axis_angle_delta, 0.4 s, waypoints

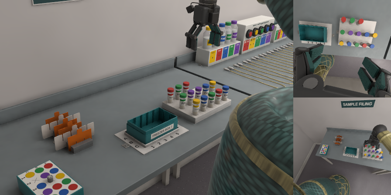R 676 -276 324, 0 0 -100, 3 -100 0, 101. Base. Camera -213 491 669, 77 -46 -44, -50 -87 3

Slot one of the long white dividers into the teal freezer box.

position: 1.9 13.8 -4.9; rotation: -0.01 0.00 1.00 24.9; gripper: 2.0
base: 0.0 0.0 0.0
